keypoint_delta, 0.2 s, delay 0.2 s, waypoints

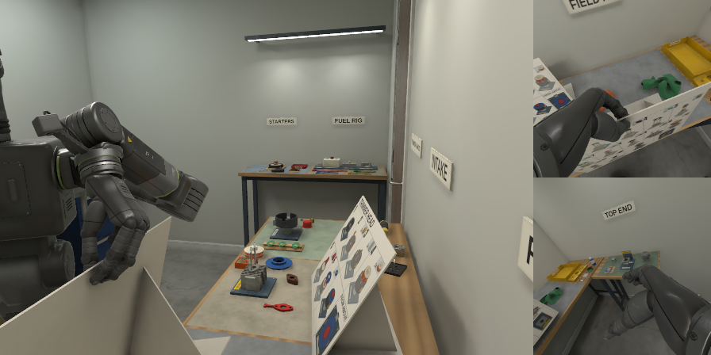R -876 241 415, 79 57 -22, -27 0 -96, 96, tips 15 -12 123, 21 106 124, 4 106 125, -13 107 122, -28 104 102. L -240 224 467, -31 88 -36, -94 -22 26, 0, tips 17 -41 123, 23 -52 125, 9 -52 124, -10 -43 56, -22 -42 51. Base. Camera 1420, -1 20 98, 100 3 0

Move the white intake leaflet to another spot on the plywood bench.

R499501500500498500500499500t500500500 L501520502498499499498499500t505468483i495520489m497512493r500500500l501501501 B500501500
